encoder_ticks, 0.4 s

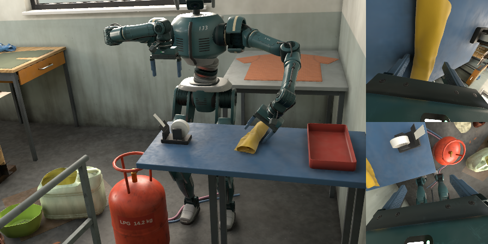R joints 101 20 -83 98 -78 99 -101, 415 -31 267, 0 0 -100, 0 -100 0, 110. L joints 76 60 -99 62 130 -75 -17, 482 380 40, -6 -57 -82, -10 -81 57, 84. Torso joints 431. Base. Camera 1978 623 769, -86 -33 -40, -33 94 -7
3193,2279,1106,3166,1155,3177,904,110,2915,2730,917,2752,3532,1199,1853,84,431,0,0,2048

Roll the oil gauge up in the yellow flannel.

3193,2279,1106,3164,1155,3177,903,110,2895,2714,920,2737,3537,1207,1843,34,431,0,0,2048
